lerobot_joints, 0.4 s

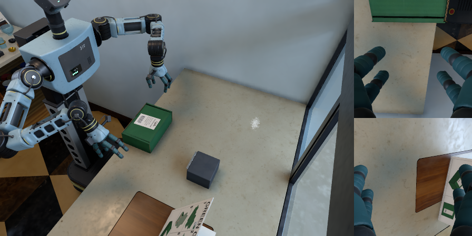R joints 30 65 -27 130 54 -86 46, 479 -271 173, 51 2 -86, 86 2 51, 112, tips 19 -66 131, 19 66 131, -19 66 131, -19 -66 131. L joints 87 48 -80 110 89 -97 63, 450 166 187, 3 0 -100, -100 -2 -3, 69, tips 19 43 131, 19 -43 131, -19 -43 131, -19 43 131. Torso joints 747. Base. Camera 985 -688 1024, -31 61 -73, 89 46 0
{"right_j1.pos": 30.3, "right_j2.pos": 65.1, "right_j3.pos": -27.1, "right_j4.pos": 130.0, "right_j5.pos": 54.3, "right_j6.pos": -86.5, "right_j7.pos": 45.7, "right_grip.pos": 100, "right_thumb_x.pos": 18.7, "right_thumb_y.pos": -65.8, "right_thumb_z.pos": 131.3, "right_index_x.pos": 18.6, "right_index_y.pos": 66.2, "right_index_z.pos": 131.1, "right_middle_x.pos": -18.6, "right_middle_y.pos": 66.4, "right_middle_z.pos": 131.3, "right_ring_x.pos": -18.6, "right_ring_y.pos": -66.4, "right_ring_z.pos": 131.1, "left_j1.pos": 86.6, "left_j2.pos": 47.6, "left_j3.pos": -80.2, "left_j4.pos": 109.9, "left_j5.pos": 88.8, "left_j6.pos": -97.0, "left_j7.pos": 63.4, "left_grip.pos": 62, "left_thumb_x.pos": 18.7, "left_thumb_y.pos": 42.8, "left_thumb_z.pos": 131.2, "left_index_x.pos": 18.6, "left_index_y.pos": -42.8, "left_index_z.pos": 131.2, "left_middle_x.pos": -18.6, "left_middle_y.pos": -42.8, "left_middle_z.pos": 131.2, "left_ring_x.pos": -18.6, "left_ring_y.pos": 42.8, "left_ring_z.pos": 130.9, "t1.pos": 746.8, "forward.pos": 0.0, "left.pos": 0.0, "turn_left.pos": 0.0}

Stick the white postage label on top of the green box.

{"right_j1.pos": 32.8, "right_j2.pos": 65.4, "right_j3.pos": -25.2, "right_j4.pos": 112.6, "right_j5.pos": 58.7, "right_j6.pos": -79.8, "right_j7.pos": 30.0, "right_grip.pos": 100, "right_thumb_x.pos": 18.7, "right_thumb_y.pos": -65.3, "right_thumb_z.pos": 131.3, "right_index_x.pos": 18.6, "right_index_y.pos": 66.2, "right_index_z.pos": 131.2, "right_middle_x.pos": -18.6, "right_middle_y.pos": 66.3, "right_middle_z.pos": 131.3, "right_ring_x.pos": -18.6, "right_ring_y.pos": -66.3, "right_ring_z.pos": 131.2, "left_j1.pos": 86.6, "left_j2.pos": 47.6, "left_j3.pos": -80.2, "left_j4.pos": 110.0, "left_j5.pos": 88.8, "left_j6.pos": -97.0, "left_j7.pos": 63.4, "left_grip.pos": 63, "left_thumb_x.pos": 18.7, "left_thumb_y.pos": 43.6, "left_thumb_z.pos": 131.0, "left_index_x.pos": 18.6, "left_index_y.pos": -44.1, "left_index_z.pos": 130.9, "left_middle_x.pos": -18.6, "left_middle_y.pos": -43.2, "left_middle_z.pos": 131.2, "left_ring_x.pos": -18.6, "left_ring_y.pos": 43.2, "left_ring_z.pos": 130.9, "t1.pos": 746.8, "forward.pos": 0.1, "left.pos": 0.0, "turn_left.pos": 0.0}
